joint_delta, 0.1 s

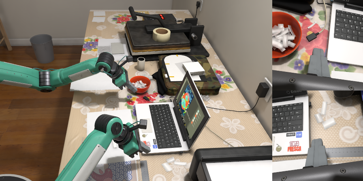R joints 61 10 -54 79 -154 80 44, 783 -13 846, 64 10 -76, 12 -99 -3, 0. L joints 42 31 -20 91 -150 82 19, 763 351 841, 64 0 -77, 2 -100 2, 0. Torso joints 516. Camera 682 -566 1590, 8 77 -63, 100 -7 3

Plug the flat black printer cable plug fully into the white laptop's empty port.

R537483446439512501558501 L538487457437501487507500
